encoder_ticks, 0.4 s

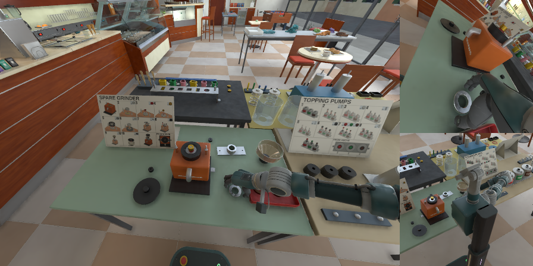R joints 83 66 -123 123 58 -23 9, 382 -133 22, -1 1 -100, 49 87 0, 69, tips 15 5 124, 24 89 125, 6 89 125, -10 40 66, -22 39 59. Torso joints 693. Base. Head 6 46. Camera 133 4 636, 69 7 -72, 10 -99 0
2995,2800,653,3449,2708,1783,2151,69,15,5,124,24,89,125,6,89,125,-10,40,66,-22,39,59,693,0,0,2048,2113,2570

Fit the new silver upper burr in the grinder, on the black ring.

2975,2793,658,3436,2689,1792,2161,69,15,5,124,24,89,125,6,89,125,-10,40,66,-22,40,59,693,0,0,2048,2113,2570
